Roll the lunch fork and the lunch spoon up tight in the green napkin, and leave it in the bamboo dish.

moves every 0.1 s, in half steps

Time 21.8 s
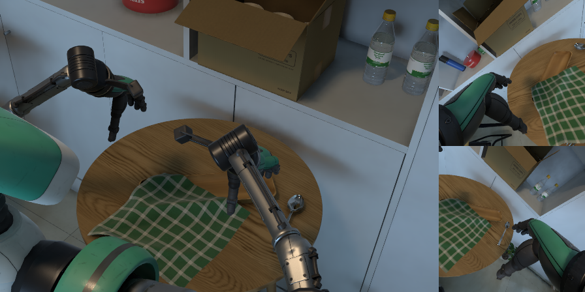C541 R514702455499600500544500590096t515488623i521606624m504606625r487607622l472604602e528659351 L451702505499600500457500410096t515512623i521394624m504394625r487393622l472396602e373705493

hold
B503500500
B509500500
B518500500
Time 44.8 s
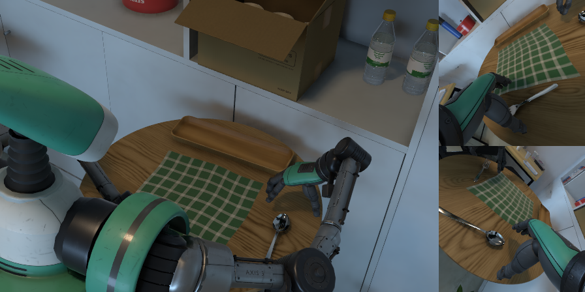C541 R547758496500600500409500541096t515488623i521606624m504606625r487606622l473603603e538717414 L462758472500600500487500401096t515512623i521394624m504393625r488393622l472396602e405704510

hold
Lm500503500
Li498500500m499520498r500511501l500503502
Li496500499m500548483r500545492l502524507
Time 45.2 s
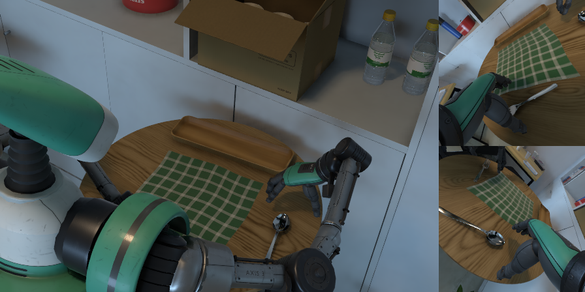C541 R547758496500600500409500541096t515488623i521606624m504606625r487606622l473603603e538717414 L463758472500600500487500401096t515512623i521394624m504396625r488393622l472396602e405704510

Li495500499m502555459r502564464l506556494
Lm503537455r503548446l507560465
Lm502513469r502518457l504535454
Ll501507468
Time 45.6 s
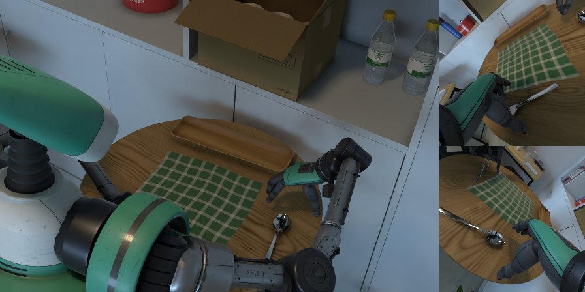C541 R547758496500600500409500541096t515488623i521606624m504606625r487606622l472603603e538717414 L463758472500600500487500401070t515512623i516398625m506456578r490460572l479463574e405704510

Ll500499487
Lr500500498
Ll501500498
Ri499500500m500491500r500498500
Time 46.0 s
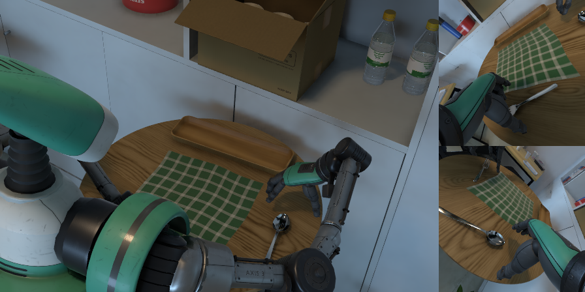C541 R547758496500600500409500541096t515488623i521606624m504606625r487606622l472603603e538717414 L463758472500600500487500401070t515512623i516399625m506456575r490460567l479462561e405704510

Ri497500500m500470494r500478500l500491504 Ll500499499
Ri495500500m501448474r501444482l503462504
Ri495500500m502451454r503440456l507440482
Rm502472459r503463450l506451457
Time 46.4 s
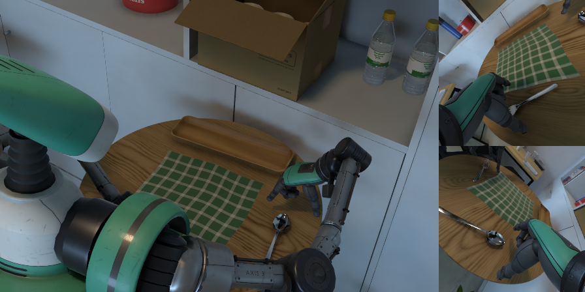C541 R547758496500600500409500541076t515488623i517606624m505552598r488549602l475560605e538717414 L463758472500600500487500401070t515512623i516399625m506456575r490460566l478461560e405704510

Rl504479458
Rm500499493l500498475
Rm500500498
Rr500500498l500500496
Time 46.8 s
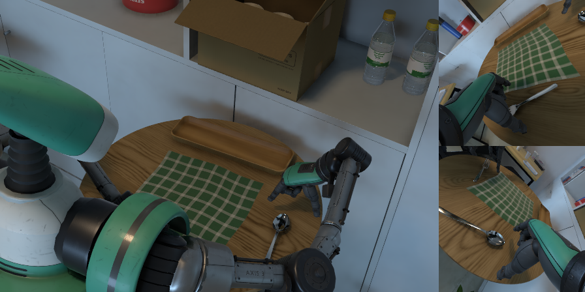C541 R547758496500600500409500541071t515488623i515604624m506544575r490539569l479539560e538717414 L463758472500600500487500401070t515512623i516399625m506456575r490460566l478461560e405704510

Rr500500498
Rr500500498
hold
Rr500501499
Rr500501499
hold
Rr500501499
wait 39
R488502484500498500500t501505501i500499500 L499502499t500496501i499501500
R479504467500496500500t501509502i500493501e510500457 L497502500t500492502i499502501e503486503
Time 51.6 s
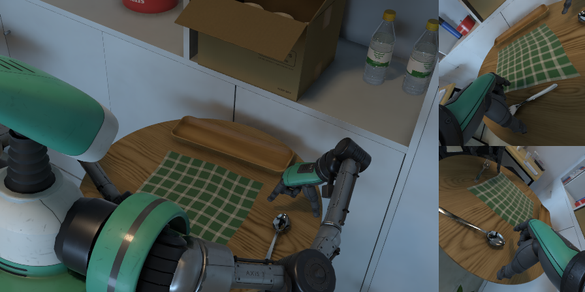C541 R546758495500600500409500541070t515489623i515603625m506544575r490540566l479539560e538717412 L462758472500600500487500401069t515511623i515399625m506456575r490460566l478461560e405704510

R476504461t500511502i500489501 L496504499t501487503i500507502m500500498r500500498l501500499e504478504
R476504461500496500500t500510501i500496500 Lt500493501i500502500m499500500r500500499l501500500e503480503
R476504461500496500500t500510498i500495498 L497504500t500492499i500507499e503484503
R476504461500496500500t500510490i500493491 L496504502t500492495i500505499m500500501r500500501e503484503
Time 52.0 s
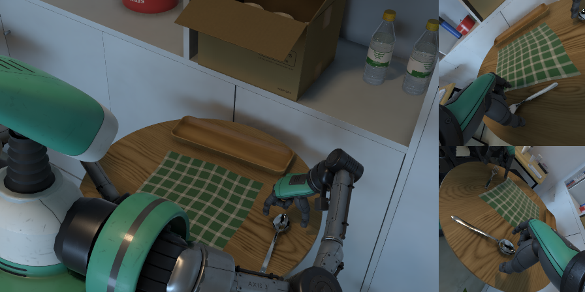C541 R541759486500600500408500538051t515503624i515592626m506544575r490541566l479539560e540717402 L462759472500600500487500401053t515500625i515406627m506456574r490460565l479461560e405700511

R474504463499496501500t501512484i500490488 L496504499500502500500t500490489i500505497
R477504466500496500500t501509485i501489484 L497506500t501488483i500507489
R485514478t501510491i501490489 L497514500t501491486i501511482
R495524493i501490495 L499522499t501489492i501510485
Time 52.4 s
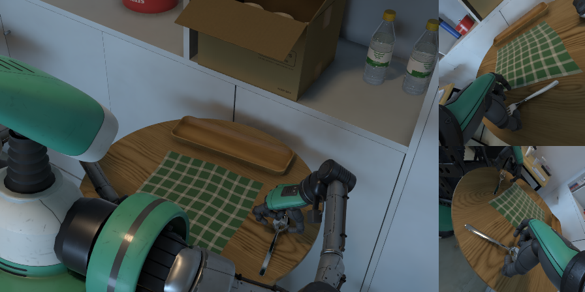C541 R537761479501600501407500536029t517517607i516576609m506544575r490541566l479539560e541716394 L461761472500600500486500401032t516485609i515419615m506456574r490460566l479461560e405699511

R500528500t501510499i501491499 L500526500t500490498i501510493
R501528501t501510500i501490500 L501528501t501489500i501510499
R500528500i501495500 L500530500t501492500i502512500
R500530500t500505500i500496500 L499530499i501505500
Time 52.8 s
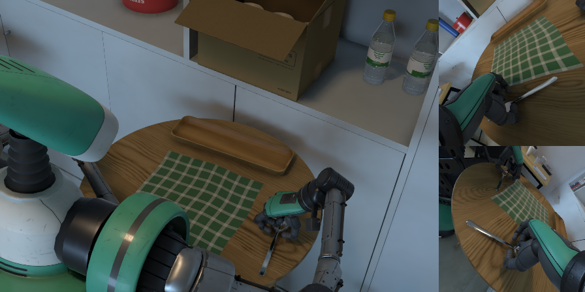C541 R537766480500600500407500536013t517527607i517566608m506544575r490541566l479539560e540718394 L461766472500600500486500401015t517473607i517430608m506456574r490460566l479461560e405702510

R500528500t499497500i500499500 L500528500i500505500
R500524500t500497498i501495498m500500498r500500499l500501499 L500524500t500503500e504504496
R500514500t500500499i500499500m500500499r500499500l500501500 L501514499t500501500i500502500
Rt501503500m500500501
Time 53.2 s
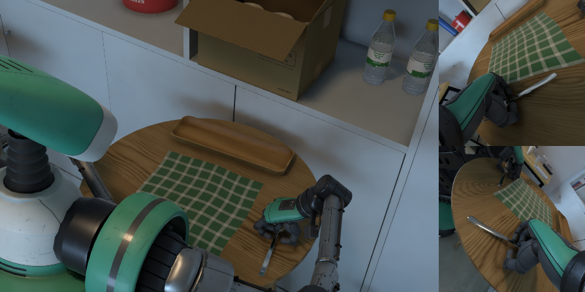C541 R537772480500600501407500536011t517527606i518562607m506544573r490540566l478539559e539719394 L461771472501600501486501401009t517471605i518436607m506456574r490460566l479461560e406703509

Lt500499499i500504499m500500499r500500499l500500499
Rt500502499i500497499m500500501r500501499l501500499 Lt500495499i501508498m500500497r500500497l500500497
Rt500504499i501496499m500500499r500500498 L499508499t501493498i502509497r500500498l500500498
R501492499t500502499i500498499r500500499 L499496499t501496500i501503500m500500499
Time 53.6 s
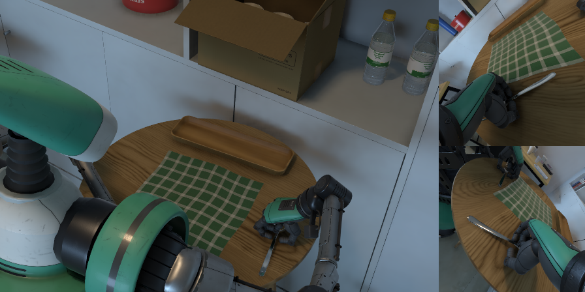C541 R537772480500600501407500536006t518531605i518560606m506543572r490540565l479540559e539719394 L461771472501600501486501401002t517467604i519443605m506456572r490460564l479461558e406703509

R501478499t500498501i500503501m500500501 L497484500t500503502i499495502m500500502r500500501l500500501
R500478500t500496501i499506501m500500502r500500501l500500501 L500484500t500508502i498490503r500500502l500500502
Rt500496501i499505501 Lt499507502i498491502m500500502
Ri499503501 Li499495501
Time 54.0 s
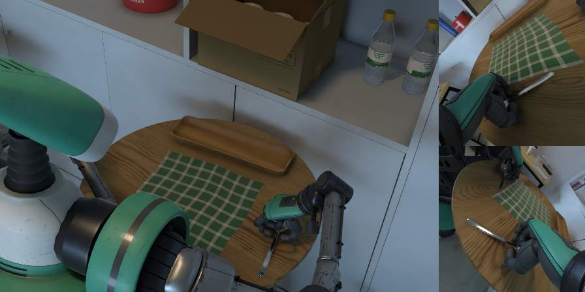C541 R537769479500600501407500536010t518529606i518564607m506543574r490540566l479540559e539718394 L461769472500600500486500401009t518471606i518436607m506457573r490460565l479461559e406702510

Rt500503501i500498501 Lt500498501i500503501
Rt500505500i501495500 Lt500495500
Li501505500
Rt500503500i501495500 Lt500497500i501506500
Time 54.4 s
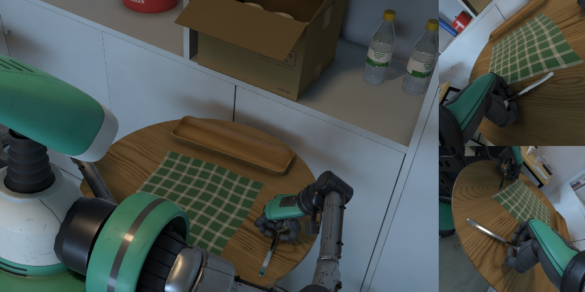C541 R537769479500600500407500536006t518532607i518562608m506543574r490540566l479540559e539718394 L461769472500600500486500401007t517469607i518437608m506457574r490460566l479461560e406702510

Ri500495500
Rt500502500i500495500 Lt500499500i500505500
Rt500502500i500495500 Lt500498500i500506500
Rt500503500i501495500 Lt500497500
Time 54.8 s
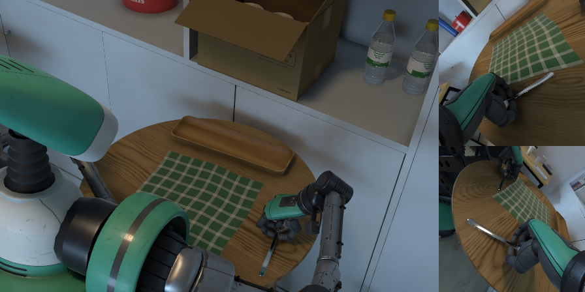C541 R537769479500600500407500536000t518534607i519556608m506543574r490540566l479540559e539718394 L461769472500600500486500401002t517467607i518443608m506457574r490460566l479461560e406702510

Rt500503500i501495500 Lt500497500i501505499
Rt500499500i500499500 Li500501499
Rt500501498i500498498m500500499r500500499l500500499 Lt501499498i501503498
Rt500503497i500497497m500500497r500500497l500500497 Lt501498497i501504497m500500497r500500497l500500497
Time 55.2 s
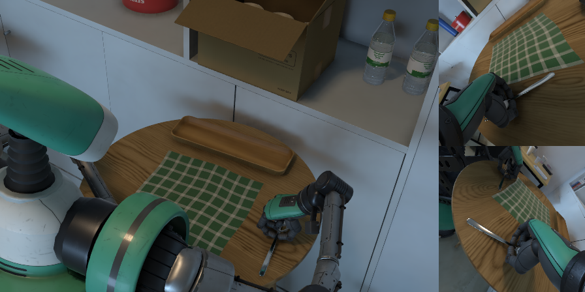C541 R537769479500600500407500536000t517535607i519553608m506543574r490540566l479540559e539718394 L461769472500600500486500401000t517464607i519446608m506457574r490460566l479461560e406702510

Ll501500497
Rt501504499i501497499m500500497r500500497l501500498 Lt500497499i500504499m500500497r500500497
R500498500m500500497r500500497l501501498 L500498500m500500497r500500497l501499498
R500490500m500500497l501501498 L500490500m500500497l500500498
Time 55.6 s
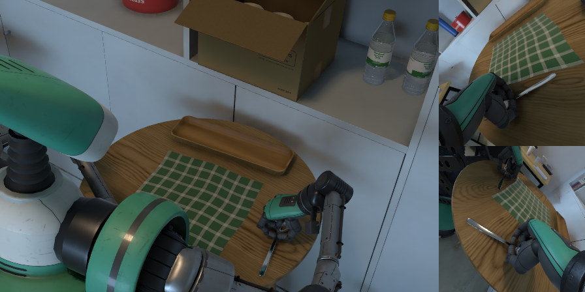C541 R537768479500600500407500536000t518537606i520552608m506544570r490540562l479540556e539718394 L461769472500600500486500401000t518464606i519448608m506457570r490460562l479460556e406702510

R500482500i500496498m500500497r500500497l500500498 L499482499t500496499i501504498m500500497r500500497l500500498
R500476500m500500497r500501498l500500498 L500476500m500500497l500500498
R500476500 L499478501
R500484500m500501498r500501499l500501498 L499486501t500495498m500499498r500499499l500499498
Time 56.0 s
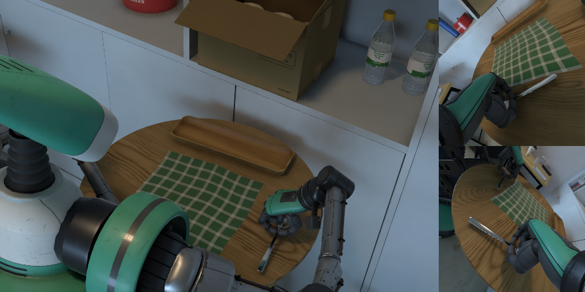C541 R537764479500600500407500536000t518537606i519552608m507544566r490540559l479540553e540717394 L461765472500600500486500401000t518464606i519449608m507456566r490460559l479460554e405701510

L499494499
Rr499501499
Lt500496498m500500499r499499499
R500498500501502501500 L501498501
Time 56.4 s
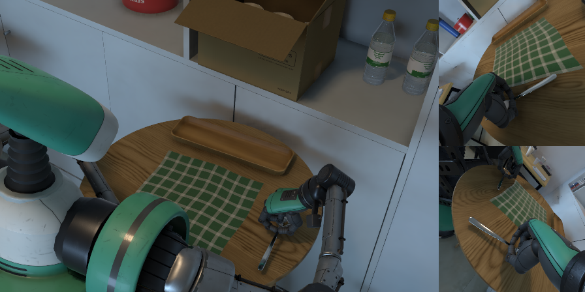C541 R537764479500600500407500536000t518537606i519552608m507545565r490541558l478541552e540717394 L461764472500600500486500401000t518464606i519449608m507455565r490459558l478459552e405701510

R499488501501512501500 L503486506500502500500
R500478506500526500500 L506474514500504500500
R502474513499538501500 L512470525500508500500e488470513
R505472518499544501500 L520474537500510500500e484466515
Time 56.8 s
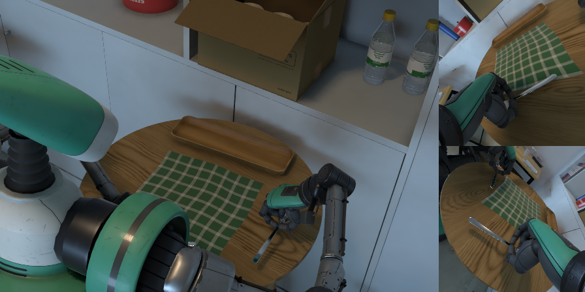C541 R537760481500600500415499552000t518537606i519552608m507545565r490541558l478541552e541715391 L463760475500600500483500401000t518464606i519449608m507456564r490459558l478459552e404697512

R507474525500548500500 L524478544500510500500e479470514
R507478531501548499500 L525482547500510500500
R507482534501548501500 L525486547501510499500
R507484534501548501500 L525488547501508499500
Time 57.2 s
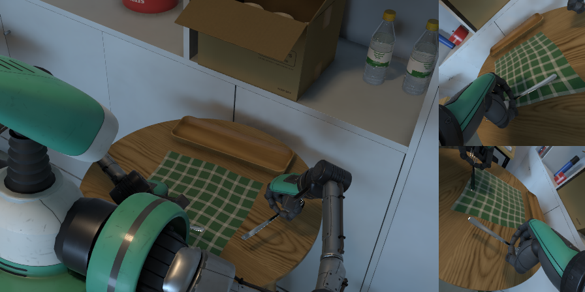C541 R539756486500600500435500576000t518537606i519552608m507545565r490541558l478541552e541713389 L467757483500600500476500403000t518464606i519449608m507456564r490459558l478459552e399692515

R509486535500548500500 L525490547500508500500
R509488535501548499500 L527492547500510500500
R509490535503548500500 L526494548500510500500e486484506
R509492535501548501500 L525496547501510499500e487484505
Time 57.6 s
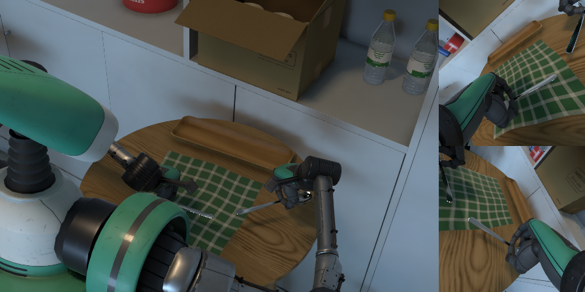C541 R541753495500600501470499595000t518537606i519552608m507545565r490541558l478541552e541713389 L474755495500600500469500405000t518464606i519449608m507456564r490459558l478459552e396689516

R507494537500548500500 L525498547501510499500e489490503
R507494537500548500500 L526498548500510500500e490494502
R507498537500548500500 L526502548499508499500e493498502
R509500538500550500500 L526502548500508497500e496498502
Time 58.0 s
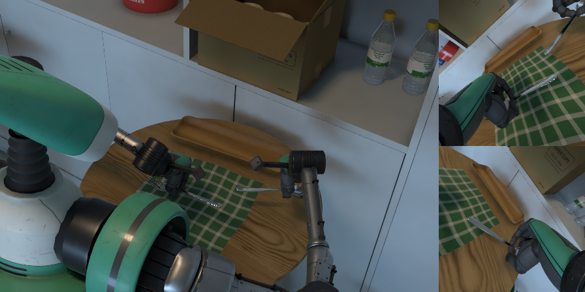C541 R543752503499600501505499600000t518537606i519552608m507545565r490541558l478541552e541716395 L480755505500600500462500407000t518464606i519449608m507456564r490459558l478459552e394688516

R510506536501550499500 L525506547501510499500
R510508534501548499500 L524508544501510499500
R505512524500538500500 L520514535500508500500
R502514515500528500500 L512516522500506500500
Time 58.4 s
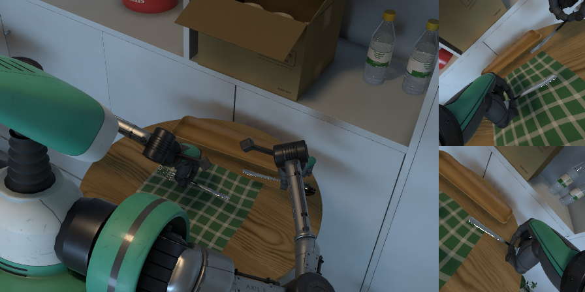C541 R544754510500600501538499592000t518537606i519552608m507545565r490541558l478541552e538721403 L485757515500600500456500410000t518464606i519449608m507456564r490459558l478459552e394689516

R500510506499516499500 L506510508
L501502501
hold
L499498499501500499500
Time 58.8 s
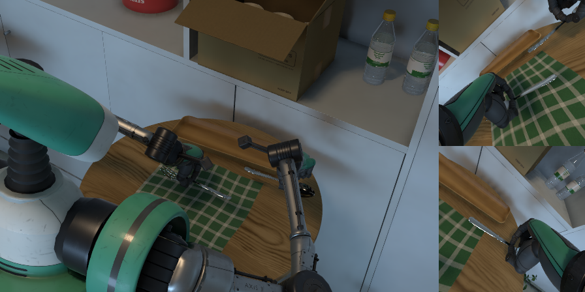C541 R545755511500600501545499589000t518537606i519552608m507545565r490541558l478541552e537722404 L485758516500600500455500411000t518464606i519449608m507456564r490459558l478459552e394689516

hold
L500500500
L500502500
L501512499
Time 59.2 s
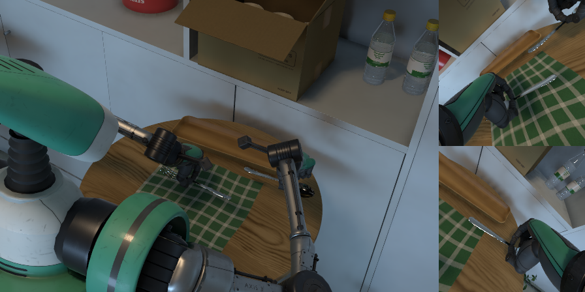C541 R545755511500600501544499590000t518537606i519552608m507545565r490541558l478541552e537722404 L485759516501600501455501411000t518464606i519449608m507456564r490459558l478459552e394689516

L503524500500498500500
L501530501500496500500
L501530501500496500500
L500524500e506506497
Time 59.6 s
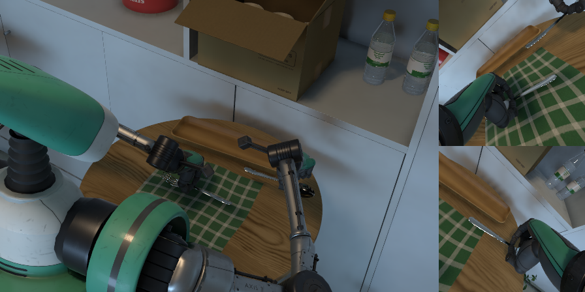C541 R545755511500600501544499590000t518537606i519552608m507545565r490541558l478541552e537722404 L486765516501600500457501410000t518464606i519449608m507456564r490459558l478459552e395693516

L500516500
L500512500
L499514499i500503499r500499499
L500508500t500499500i500501500r500499500
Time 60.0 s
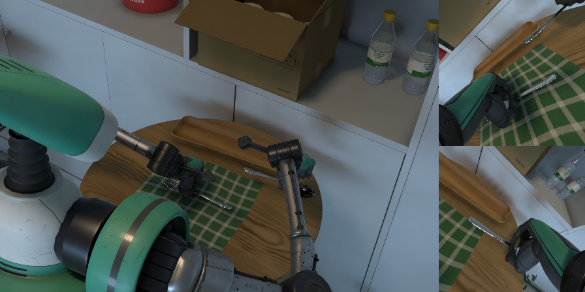C541 R545755511500600501544499590000t518537606i519552608m507545565r490541558l478541552e537722404 L486768516501600501457501410000t517464606i519449608m507456564r490459558l478459552e396694515

Lt500501500i500499500r500501500
Lt500502500r500501500
Lt500503500i500498500
Lt500503500i500497500
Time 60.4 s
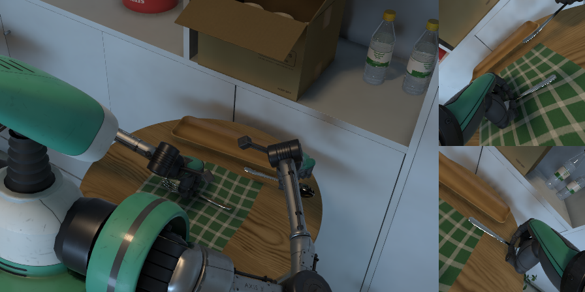C541 R545755511500600501544499590000t518537606i519552608m507545565r490541558l478541552e537722404 L486768516501600501457501410000t517465607i519448608m507456564r490459558l478459552e396694515

Lt500505501i499494500m500500502r500500501l500500501
Lt500502500i499493500m500501505r500500503
Lt500499500m500500506l501501505
Lt500497499m500500506r500500502
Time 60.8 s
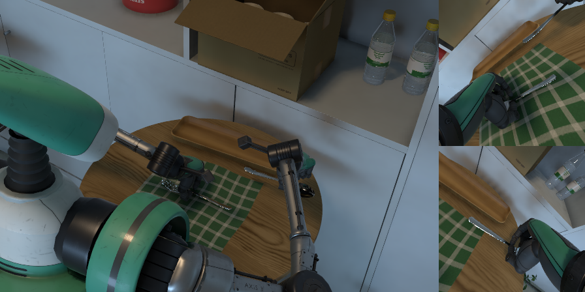C541 R545755511500600501544499590000t518537606i519552608m507545565r490541558l478541552e537722404 L486768516501600501457501410005t517469607i518440608m507456569r490459560l478460554e396694515

Lt500501500i499496500m500500505r500500502l500500503
Lt500505500i499495499r500500502l500500502
Lt500504500r500500502
Lr500500502
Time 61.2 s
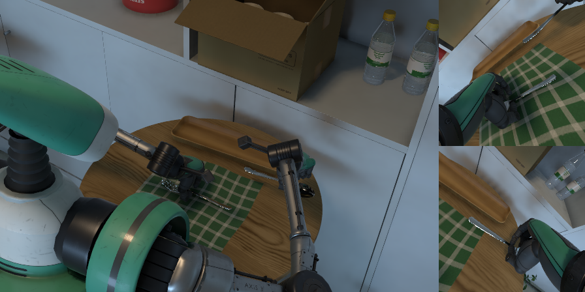C541 R545755511500600501544499590000t518537606i519552608m507545565r490541558l478541552e537722404 L486768516501600501457501410011t517471607i518435608m507456574r490459563l478460558e396694515

L499496499r500500502l500500501
L499480499r500500502
L500462500r500500502
L500454500l501501501
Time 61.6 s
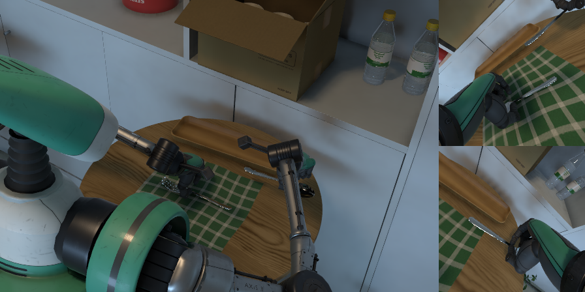C541 R545755511500600501544499590000t518537606i519552608m507545565r490541558l478541552e537722404 L486766516501600501457501410011t517471606i517434607m507456574r490459565l478460559e396693516

R497498500 L499454501500502500500t500502500i500499500
R485498502 L493464510500514500500e479474508
R469500504 L488472522500528500500t500503500i500497500
R456500506 L480480533500540500500
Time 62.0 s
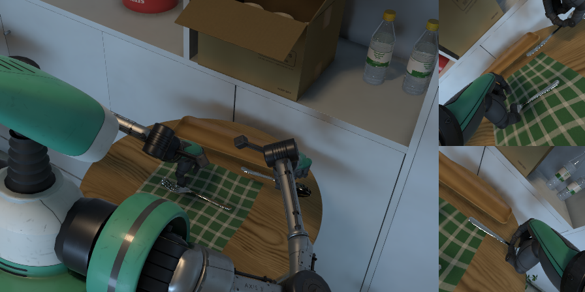C541 R541755511500600501544499590000t518537606i519552608m507545565r490541558l478541552e537722405 L485757518501600501448501415014t517473606i517433607m507456574r490459566l479461560e391688517

R448498506 L474484544500548500500t500502500i500497500
R445498507 L471488547500552500500t499503500i499497500
R445498507 L472490548500552500500e439482504
R447498508 L472492551500552500500t499504500i499497500
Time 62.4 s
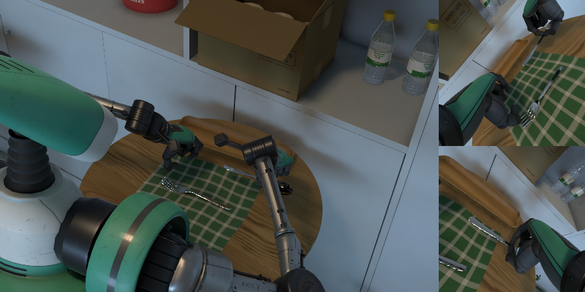C541 R532755513501600501544499590000t518537606i519552608m507545565r490541558l478541552e535725408 L480754527501600501423501436018t517476606i517430608m507456574r490459566l479461560e377684519

R447500508 L471494549500552500500
R445500507 L471496549499552499500t500504500i500497500
R445500507 L472496551500552500500
R444500508 L472496551500552500500t500503500i500496500
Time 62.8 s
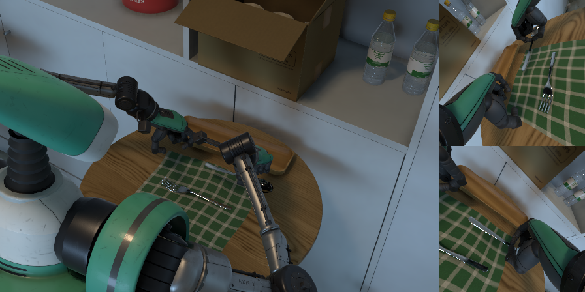C541 R518755514501600501544499590000t518537606i519552608m507545565r490541558l478541552e532728412 L473753539501600500403501474025t516481606i517426608m507456574r490459566l479461560e369684519

R447502508e487508523 L472496551500552500500
R445502507 L472500548500552500500t499502500
R445502507 L472502548500554500500
R447504508 L472504548500554500500t500501500
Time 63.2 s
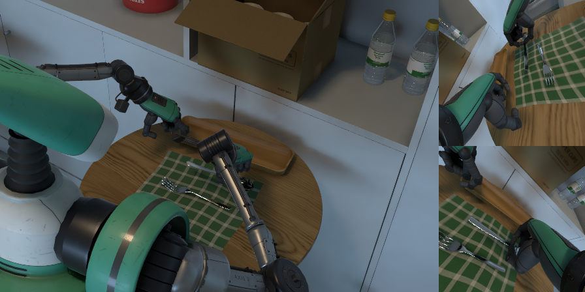C541 R506756516501600501544499590000t518537606i519552608m507545565r490541558l478541552e528730417 L467753550500600500401500512029t516483607i516423608m507456574r490459566l479461560e370691519

R448506506 L474504546501552499500
R458508505 L480508536501542499500
R470510503 L485510525500532500500
R486508501 L492506512500518500500
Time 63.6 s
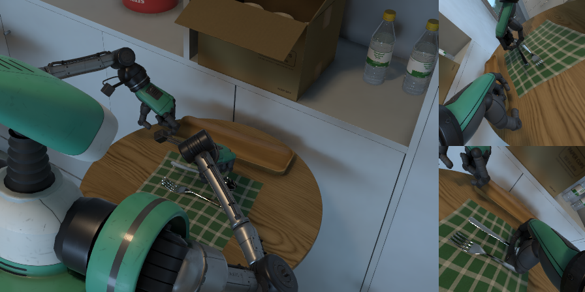C541 R497757517501600501544499590000t518537606i519552608m507545565r490541558l478541552e524733421 L462755558501600499410502543029t516483607i516423608m507456574r490459566l479461560e379696518

L497502503501506501500
hold
hold
R499512501500498500500 L500498500500500500500
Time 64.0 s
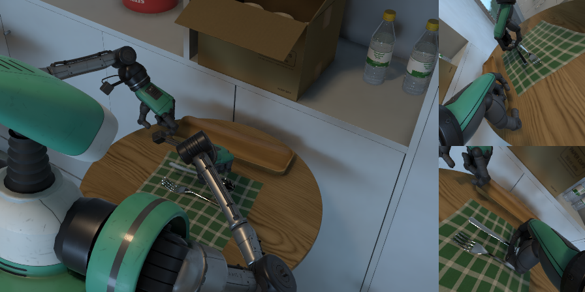C541 R497758517501600501544499590000t518537606i519552608m507545565r490541558l478541552e524733421 L462755558501600500411501545029t516483607i516423608m507456574r490459566l479461560e381696518

R497526503500496500500
R499532501500494500500
R499528501501492501500
R499524501
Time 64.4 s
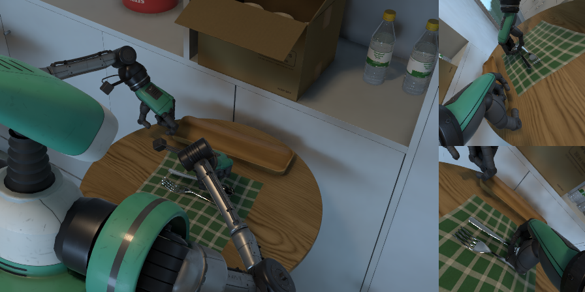C541 R496764518500600501540499591000t518537606i519552608m507545565r490541558l478541552e523734419 L462755558501600499411501545029t516483607i516423608m507456574r490459566l479461560e381696518

R500518500
R500514500
R500512500t500503499i501497499r500501499
R500508500t500501500i500499500r500501500
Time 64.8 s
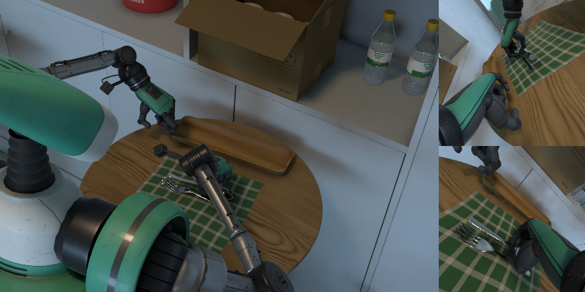C541 R496768518500600501540499592000t518537606i519552608m507545565r490542558l478541552e523735418 L462755558501600499411501545029t516483607i516423608m507456574r490459566l479461560e381696518

Rt500499500i500501500r500499500
Ri499502500r500499500
Rt500498500i500503500
Rt500497500i500503500
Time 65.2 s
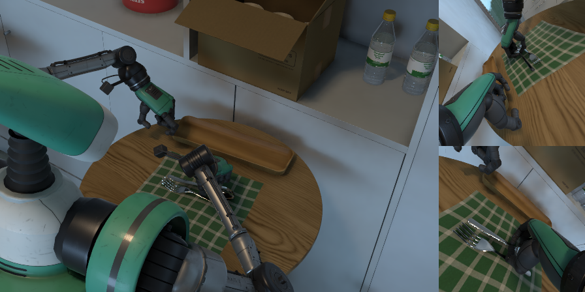C541 R496768518500600501540499592000t518536606i519554608m507545565r490541558l478541552e523735418 L462755558501600499411501545029t516483607i516423608m507456574r490459566l479461560e381696518

Rt500495500i499504500
Rt500497500i499505500m500500502r500500502l500500502
Rt500501500l500500503
Rt500502500m500498505r500501504l500499503
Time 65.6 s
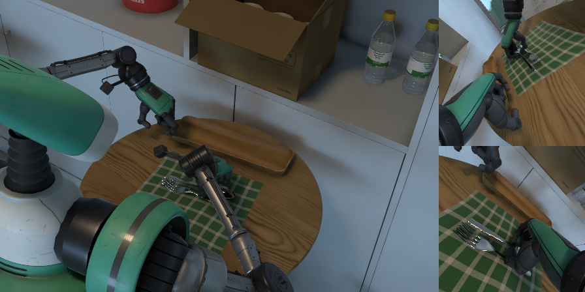C541 R496768518500600501540499592004t518532606i518559608m507545566r490541559l478541554e523735418 L462755558501600499411501545029t516483607i516423608m507456574r490459566l479461560e381696518

Rt500498500i500504500r500500504l500500503
Rt499494501i499506500m500500502r500500503l501498504
Rm500500502r500500502
Rt500498500m500501504r500500502l501499503
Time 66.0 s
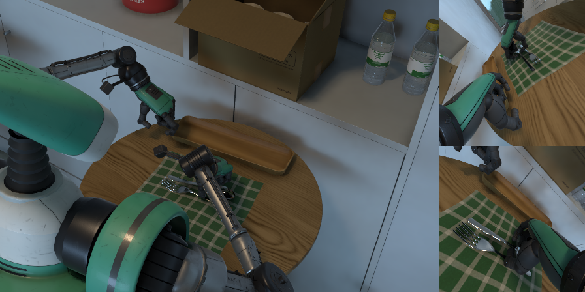C541 R496768518500600501540499592011t517529607i518565608m507543570r490541564l479539558e523735418 L462755558501600499411501545029t516483607i516423608m507456574r490459566l479461560e381696518

R499496499
R499480499
R500462500r500499501e510486512
R500452500
